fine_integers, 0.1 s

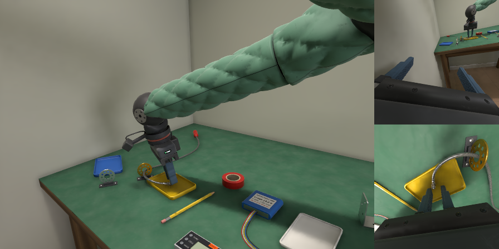R 556 -495 827, 4 -20 -98, 98 19 0, 22. L 408 172 909, 69 -72 -7, -68 -60 -43, 110. Camera -65 -431 1171, 94 -18 -29, -20 -98 -5
55592,-49533,82727,18951,22951,-1944,2184,40799,17238,90866,17290,-12529,19530,11000

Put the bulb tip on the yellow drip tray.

55482,-49484,86038,18746,22848,-1741,3084,40798,17225,90866,17276,-12522,19546,11000
